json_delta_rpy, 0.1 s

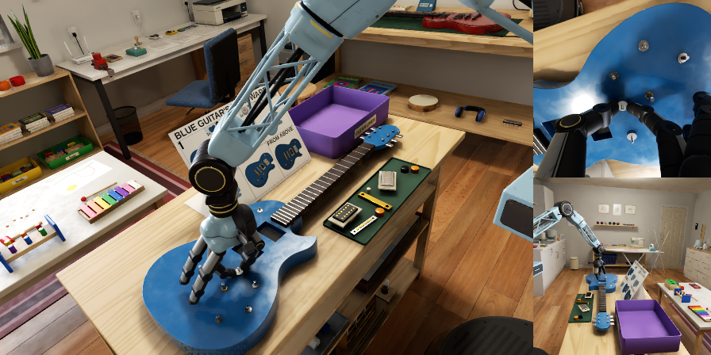R 520 595 67, 1 0 -100, 13 99 1, 12, tips 0 -17 175, 30 117 164, 0 17 178, -30 117 163. Camera -12 812 698, 70 -43 -57, -59 -80 -12

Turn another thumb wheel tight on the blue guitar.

{"arm": {"position": {"x": -0.6, "y": -0.1, "z": 0.0}, "rotation": {"roll": 0.0, "pitch": 0.0, "yaw": -10.9}, "grip": 0.00}}
